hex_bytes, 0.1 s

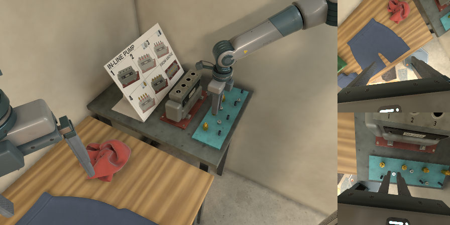R 165 656 637, 0 100 1, 53 0 85, 22. L -227 358 170, 0 100 0, 87 0 50, 128. Base. Camera 752, -4 72 69, 100 5 0

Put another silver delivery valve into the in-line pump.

7DA8068858018087EBD40800800800800800800000800800800
